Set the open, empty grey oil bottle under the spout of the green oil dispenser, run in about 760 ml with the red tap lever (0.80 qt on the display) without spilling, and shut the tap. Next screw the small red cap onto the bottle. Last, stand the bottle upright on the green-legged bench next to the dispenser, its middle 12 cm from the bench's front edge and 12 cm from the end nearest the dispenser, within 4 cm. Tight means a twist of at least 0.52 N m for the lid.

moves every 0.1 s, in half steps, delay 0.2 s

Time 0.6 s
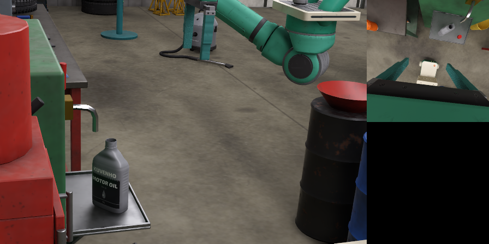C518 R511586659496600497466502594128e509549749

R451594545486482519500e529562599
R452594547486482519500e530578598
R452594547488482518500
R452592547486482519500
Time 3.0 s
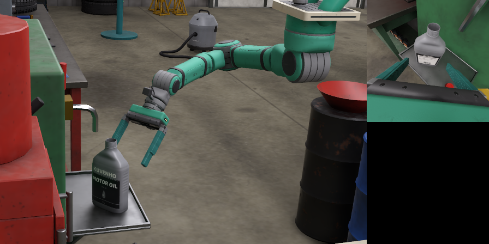C518 R464678688462572442417500556128e547619808

R498502497
R490518485e476482490
R481538472e454464478
R472556459e435466465
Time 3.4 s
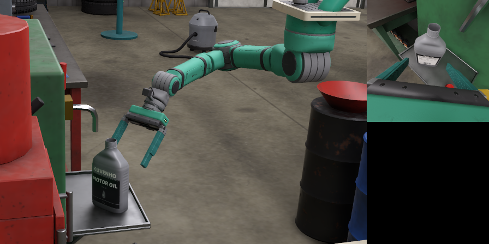C518 R463679687462572442417500556128e546619808

R465570449e425476450
R465570449e428488445
R470560455e441498448
R477544467e460512462
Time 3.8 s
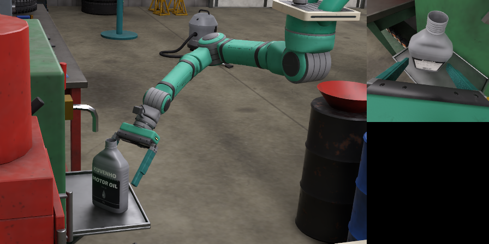C518 R457692677462572442417500555128e532612800

R484532477e479522476
R492516488e492518488
Re498508497
hold
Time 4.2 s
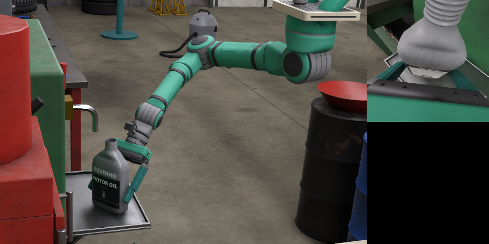C518 R452702670462572442417500555128e523614791

R500500500500502500460
R500500500500502500460
R500500500500500500460
R502500499500500500490
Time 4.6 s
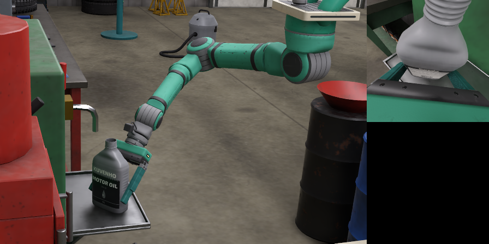C518 R452702670461572442417501556115e523616791

R500500500501500502490
R498500501501500502490
R497500502500500500500
hold
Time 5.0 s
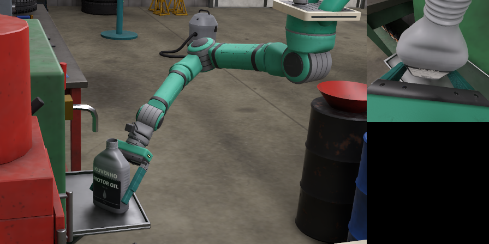C518 R452702670461572443417500556115e523616791

hold
hold
hold
hold
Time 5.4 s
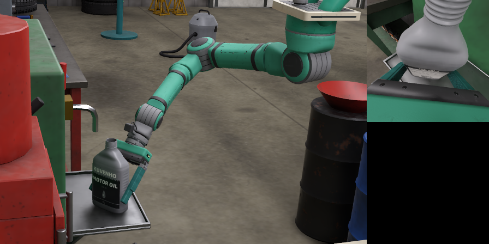C518 R452702670461572442417500556115e523615791

R497500502500506500500
R492500506500512500500
R487500509500518500500
R482500512500522500500
R480500514500524500500
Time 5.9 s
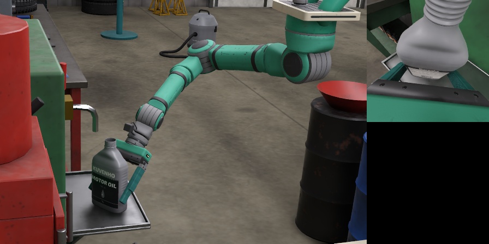C518 R451702671458572445421500561115e525621791

R481498518501524502500
R481498518501524502500
R479500515500524500500
R482500512500524500500
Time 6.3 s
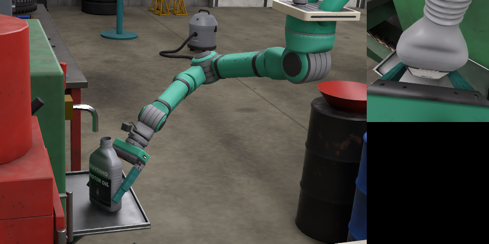C518 R447702674450572453431500573115e528629791

R482500512500524500500
R483500514501524502500
R482500517501524502500
R482500517500524500500
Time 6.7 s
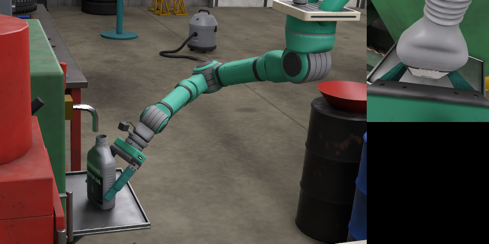C518 R443702678442572462446501584115e529637789

R482500517500524500500
R484498516500520500500
R488498511501514502500
R493500505501508502500
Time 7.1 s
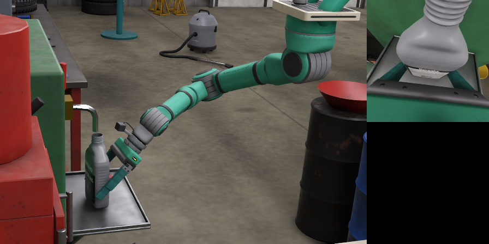C518 R439702681436572474462501593115e529643786

R500500500500502500513
hold
R500500500500500500500
hold
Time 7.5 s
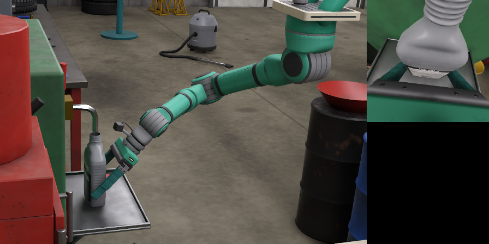C518 R437702683434572478469500595115e528645784

hold
hold
R518482505e510500510
R538462513e517492522
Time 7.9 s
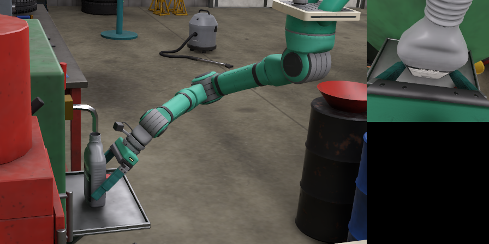C518 R437702683434572478469500595128e528645784

R557442519e523478533
R565430524e523468540
R559420525502500499500e517456539
R544414526501498497494e509444535
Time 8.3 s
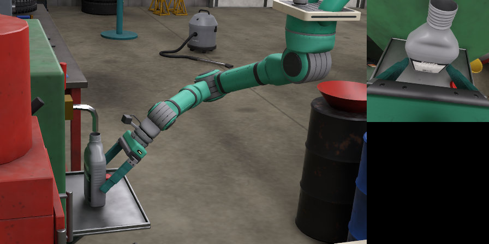C518 R445694685434572478469500595128e532643789

R524406525501498494500e499430530
R510398525503498493494e492416524
R497392524503496493500e489408520
R491388523503494493495e491404516
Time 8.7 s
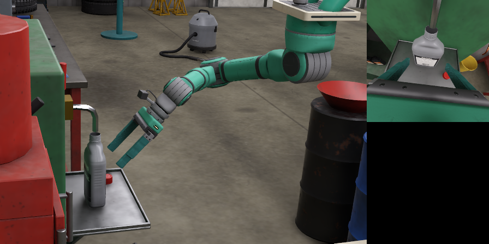C518 R455675691435573478468500595122e535631797

R489386522503494493500e493406512
R486388522503496493493e496410508
R483390521503496493500e497414502
R478394517503496493485e495420496
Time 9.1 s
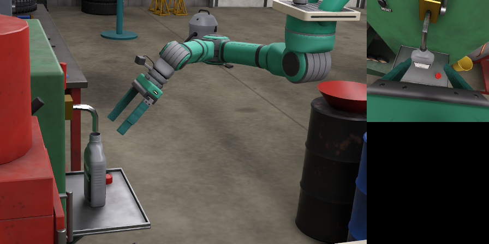C518 R454650696440576478465500594111e533610801

R464404508503494493500e483430485
R451414495503494493479e470440470
R434428482503496493500
R422440474503496493485
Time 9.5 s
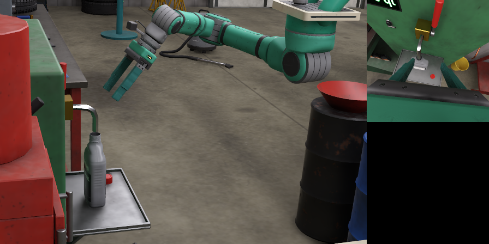C518 R448627699445580477461500592089e531592799

R426452473503496493500
R440464476502496496494
R457476483502498499500
R472484490502498499500
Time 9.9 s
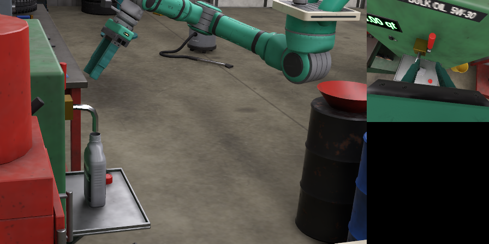C518 R433613695451584477458500591053e520582788

R484492494
R491496497
R497498499
hold
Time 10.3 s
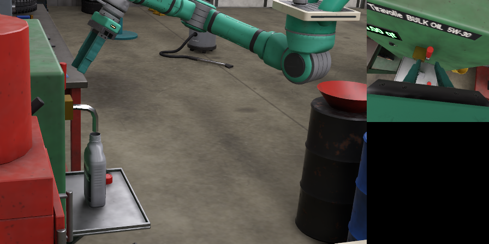C518 R426609692453585477456500590047e515579781

hold
hold
R478512489
R457522479500502500500
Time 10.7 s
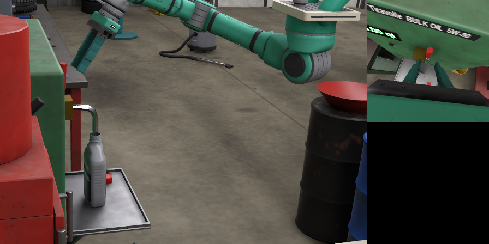C518 R426609692452585477456500590047e515579781

R449526474
R454524478
R471514486
hold
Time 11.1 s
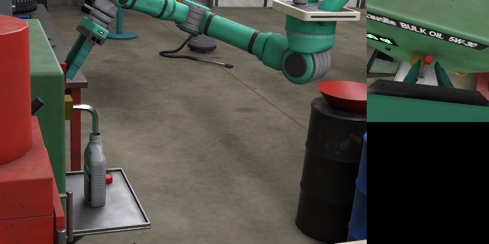C518 R417614687453585477457500590047e511580776

hold
R502500499500500500460
R501500497500500500460
R501500497500500500465
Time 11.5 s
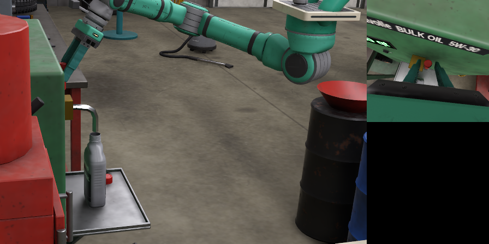C518 R414614687452585477457500590047e509581773

hold
hold
R500500500
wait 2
R506500501495500511500
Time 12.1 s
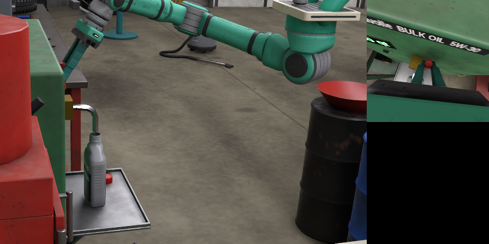C518 R414615686452585478457499590022e509581773

R512500504493500522500
R522502507490500531500e538548563
R526506509489498537500
R527508508489498537500
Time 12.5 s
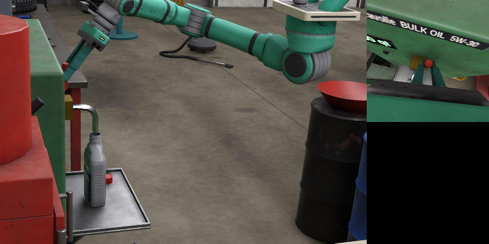C518 R417615687439575474458498591022e514587782

R526510509490498536500
R526514509490498536500
R526516509490498538500
R524520508492498537500e549624522
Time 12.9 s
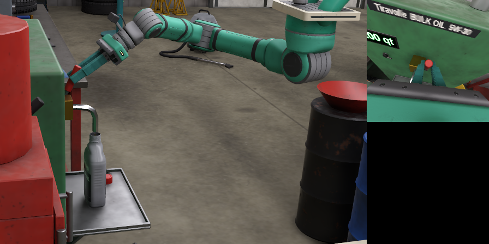C518 R422616689422553468459494591022e523599792

R521520505491500533500e547626509
R514516503494500523500
R508512502497500514500
R504510499498500508500
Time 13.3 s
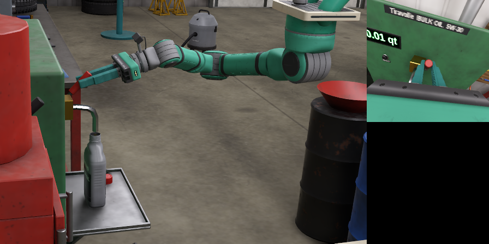C518 R427619691410525464461491592022e534627798

R504510499500500507500e516544492
R504508499500500507500e518560483
R505506497500498510500e522598458
R504508499500500510500e530634431
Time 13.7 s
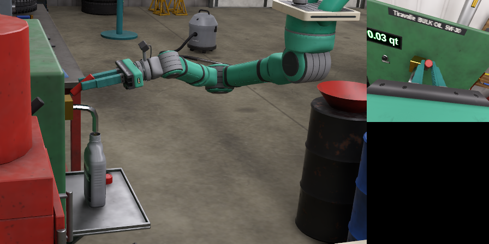C518 R429620691408516463462490592022e540643795

R508510497498500511500e538648406
R508510497496500512500e543640393
R506510498496500512500e547618398
R506512498496502512500e542586416
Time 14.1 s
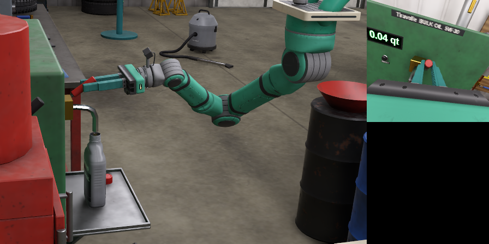C518 R430622691408508463462489592022e546665783

R504508499e526546453
hold
R499504498502500499500
hold
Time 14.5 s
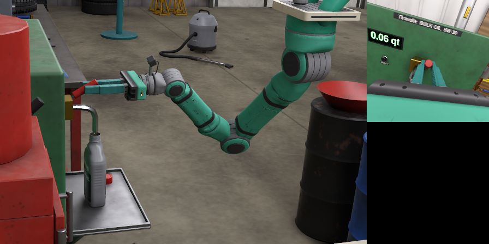C518 R431623692407500463463489592022e554684766

hold
R499504498
R500502500
R500502500
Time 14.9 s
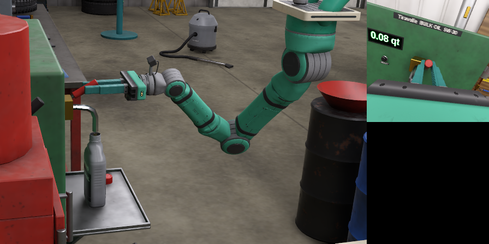C518 R431623692407500463463489592021e554684766

R499502498
hold
hold
hold
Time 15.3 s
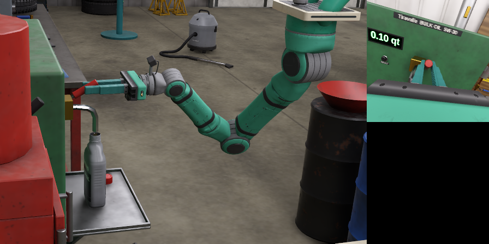C518 R431623692407500463463489592021e554684766

hold
hold
hold
hold
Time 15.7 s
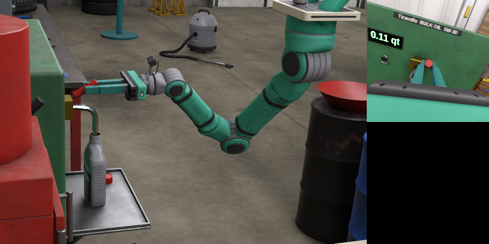C518 R431623692407501463463489592021e554684766

hold
hold
hold
hold
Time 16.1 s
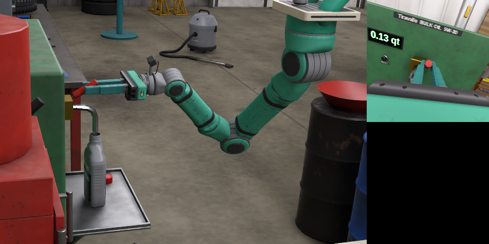C518 R431623692407501463463489592021e554684766

hold
hold
hold
hold
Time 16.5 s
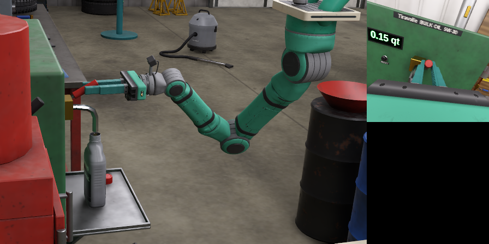C518 R431623692407501463463489592022e554684766

hold
hold
hold
hold
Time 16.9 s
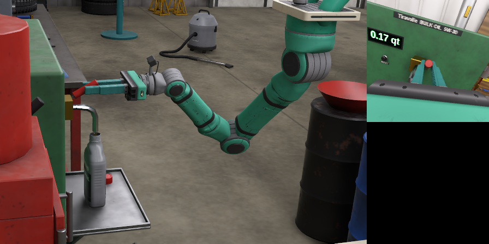C518 R431623692407501463463489592022e554684766

hold
hold
hold
hold
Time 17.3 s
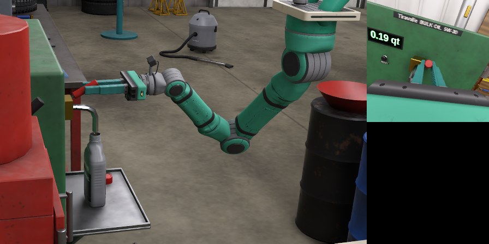C518 R431623692407501463463489592022e554684766

hold
hold
hold
hold
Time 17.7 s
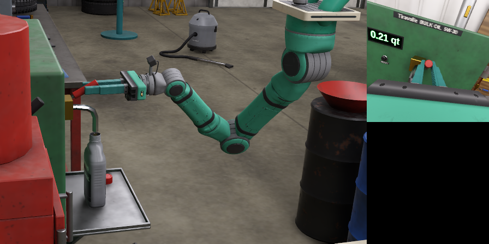C518 R431623692407501463463489592021e554684766

hold
hold
hold
hold
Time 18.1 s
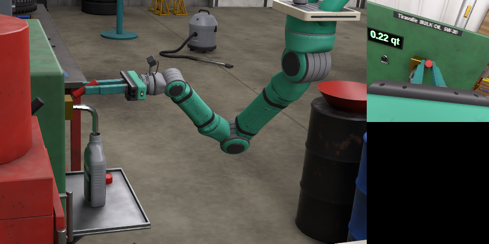C518 R431623692407501463463489592022e554684766

hold
hold
hold
hold
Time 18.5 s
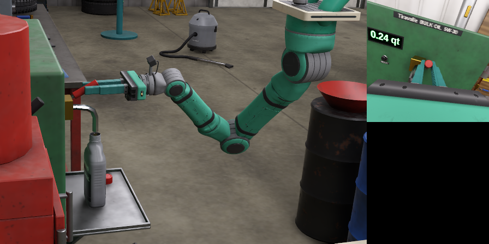C518 R431623692407501463463488592022e554684766

hold
hold
hold
hold
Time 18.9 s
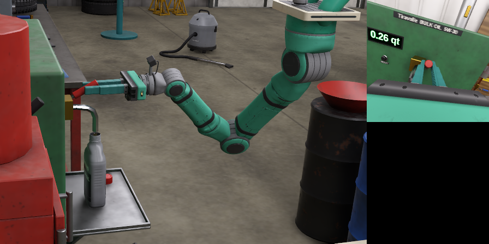C518 R431623692407501463463488592022e554684766

hold
hold
hold
hold
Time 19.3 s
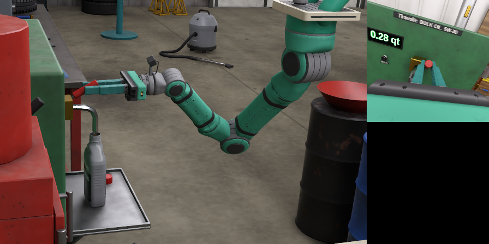C518 R431623692407501463463488592022e554684766

hold
hold
hold
hold
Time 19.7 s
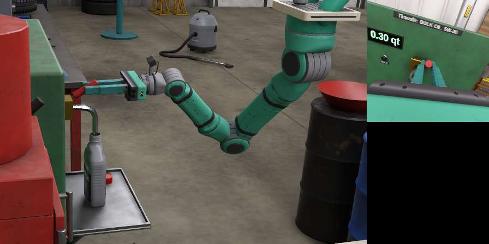C518 R431623692407501463463488592022e554684766

hold
hold
hold
hold
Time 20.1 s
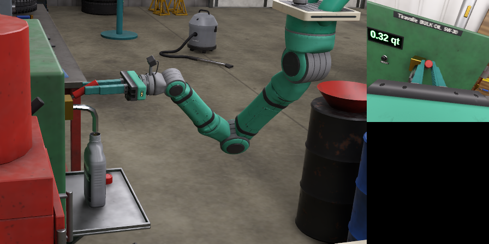C518 R431623692407501463463488592022e554684766

hold
hold
hold
hold
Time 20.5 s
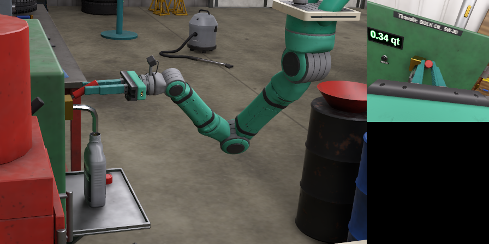C518 R431623692407501463463489592022e554684766

hold
hold
hold
hold
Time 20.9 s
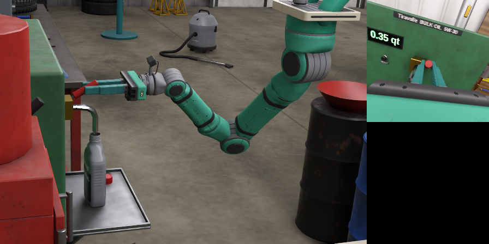C518 R431623692407501463463488592022e554684766

hold
hold
hold
hold
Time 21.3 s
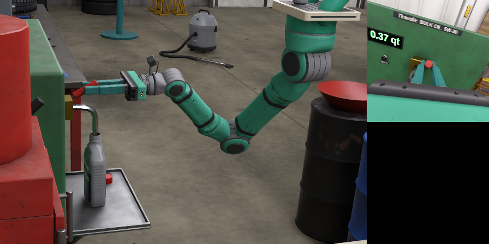C518 R431623692407501463463488592022e554684766

hold
hold
hold
hold
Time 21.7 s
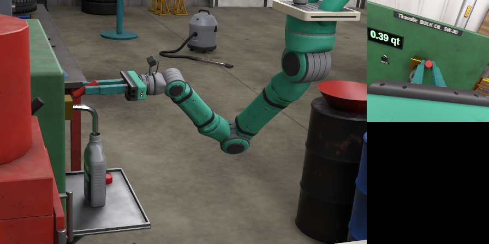C518 R431623692407501463463488592022e554684766

hold
hold
hold
hold
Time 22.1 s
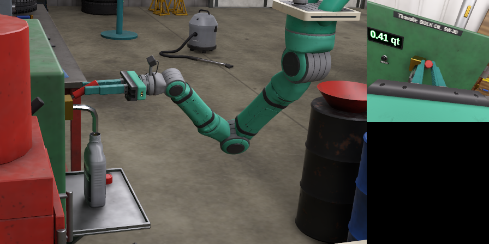C518 R431623692407501463463488592022e554684766

hold
hold
hold
hold
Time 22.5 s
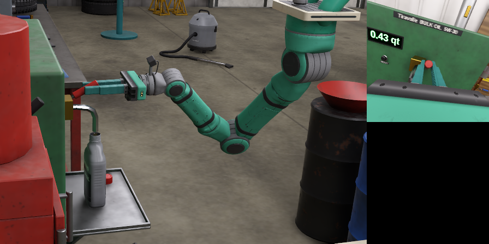C518 R431623692407501463463488592022e554684766

hold
hold
hold
hold
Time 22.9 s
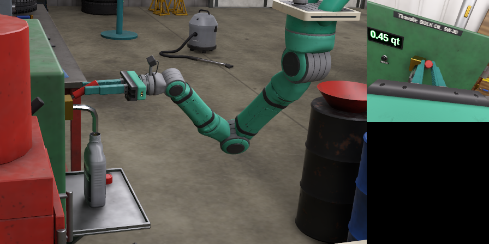C518 R431623692407501463463488592022e554684766

hold
hold
hold
hold
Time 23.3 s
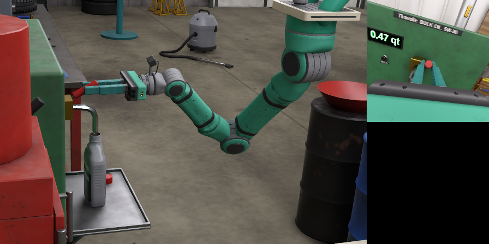C518 R431623692407501463463488592022e554684766

hold
hold
hold
hold
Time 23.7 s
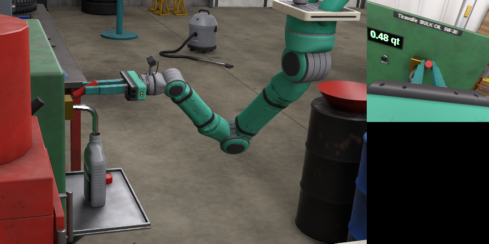C518 R431623692407501463463488592022e554684766

hold
hold
hold
hold
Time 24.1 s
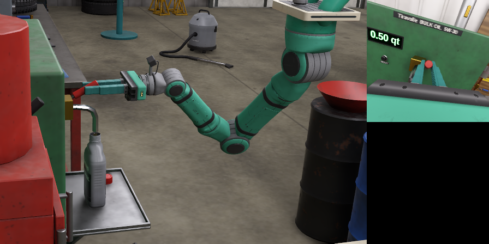C518 R431623692407501463463488592021e554684766

hold
hold
hold
hold
